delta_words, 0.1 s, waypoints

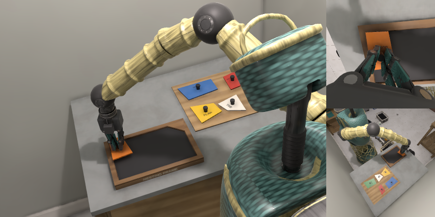R -327 1057 1099, 0 100 0, 100 0 -9, 15. Camera 1129, -9 64 77, 99 14 0

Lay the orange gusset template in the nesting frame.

R down 3 away 1 tipaway 0 close 15
